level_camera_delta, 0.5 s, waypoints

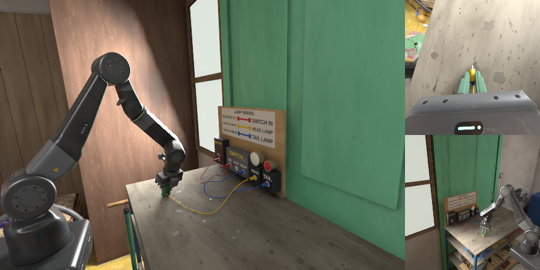R -192 435 896, -30 91 30, 71 0 70, 13. Base. Camera 450, -1 20 98, 100 7 0

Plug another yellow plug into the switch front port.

R515447505500520499487
